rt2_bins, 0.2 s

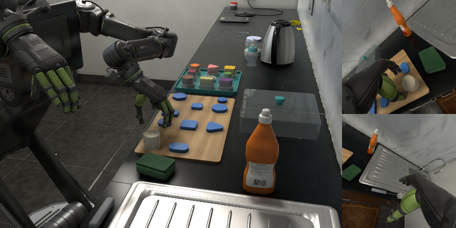R 451 -332 290, 0 0 -100, 100 0 0, 96, tips 15 -12 123, 21 106 124, 4 106 125, -13 107 122, -28 104 102. L 468 13 89, -1 1 -100, -96 -28 0, 57, tips 15 -11 124, 24 -83 125, 6 -83 126, -10 -40 65, -22 -39 60. Base. Camera 1033 -844 602, -46 78 -43, 87 50 -1

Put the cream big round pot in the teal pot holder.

0 128 128 128 128 128 128 0 128 128 128 128 128 128 128 128 128 128 128 128 128 128 128 128 119 124 128 128 128 103 128 128 128 128 128 128 128 128 128 128 128 128 128 128 128 128 128 128
